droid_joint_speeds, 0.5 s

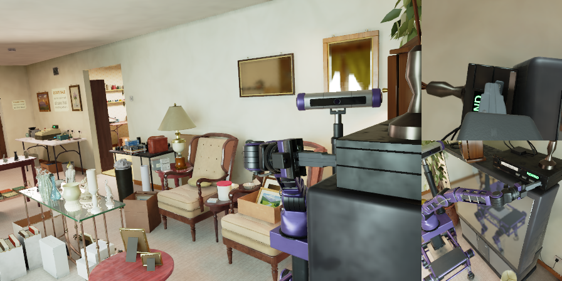R joints -24 45 3 36 89 50 6, 637 497 1442, 24 96 12, 3 11 -99, 0. Torso joints 113. Camera 1203 785 1593, -66 -73 -16, -73 68 -8

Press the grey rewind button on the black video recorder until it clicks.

[0.11, -0.14, 0.04, 0.21, 0.05, 0.07, -0.10, 0.99, 0.000]
